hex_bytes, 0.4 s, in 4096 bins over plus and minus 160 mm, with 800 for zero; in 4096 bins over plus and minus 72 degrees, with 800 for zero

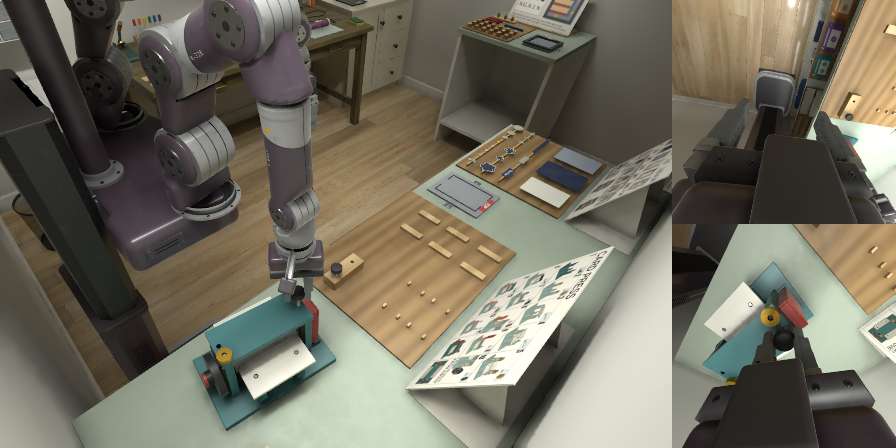R -44 647 484, 1 100 1, 99 -1 10, 28. L -75 532 946, 0 100 0, 70 0 -71, 94. Base. Camera 1679, 3 69 72, 100 -5 0

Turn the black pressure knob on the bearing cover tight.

80680380B805806CFBFFB800800800800800800000800800800
